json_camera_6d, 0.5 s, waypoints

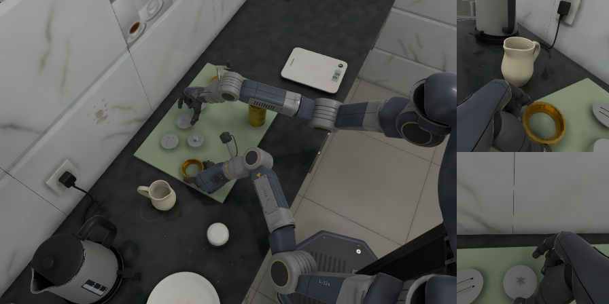R -143 -133 1143, -36 66 66, -57 -72 40, 45, tips 15 6 124, 15 88 125, 6 43 75, -10 40 66, -21 39 60. L -104 64 1063, -47 -9 88, 72 -62 32, 45, tips 15 -6 126, 15 -88 127, 6 -44 65, -10 -41 58, -21 -40 53. Base. Camera 1881, -3 -49 -87
{"right": {"position": [-0.143, -0.133, 1.143], "rotation": [-0.738, 0.229, -0.635, -0.569, -0.718, 0.402], "gripper": 0.045, "thumb": [0.015, 0.006, 0.124], "index": [0.015, 0.088, 0.125], "middle": [0.006, 0.043, 0.075], "ring": [-0.010, 0.040, 0.066], "little": [-0.021, 0.039, 0.060]}, "left": {"position": [-0.104, 0.064, 1.063], "rotation": [-0.515, -0.778, -0.359, 0.717, -0.621, 0.317], "gripper": 0.045, "thumb": [0.015, -0.006, 0.126], "index": [0.015, -0.088, 0.127], "middle": [0.006, -0.044, 0.065], "ring": [-0.010, -0.041, 0.058], "little": [-0.021, -0.040, 0.053]}, "base": [0.000, 0.000, 0.000]}

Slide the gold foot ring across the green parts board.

{"right": {"position": [-0.143, -0.133, 1.142], "rotation": [-0.738, 0.229, -0.635, -0.569, -0.718, 0.402], "gripper": 0.045, "thumb": [0.015, 0.005, 0.124], "index": [0.015, 0.089, 0.125], "middle": [0.007, 0.044, 0.074], "ring": [-0.010, 0.040, 0.066], "little": [-0.021, 0.039, 0.059]}, "left": {"position": [-0.068, 0.064, 1.060], "rotation": [-0.519, -0.776, -0.359, 0.712, -0.625, 0.320], "gripper": 0.058, "thumb": [0.015, 0.003, 0.125], "index": [0.015, -0.099, 0.125], "middle": [0.006, -0.043, 0.073], "ring": [-0.010, -0.040, 0.062], "little": [-0.021, -0.039, 0.060]}, "base": [0.000, 0.000, 0.000]}
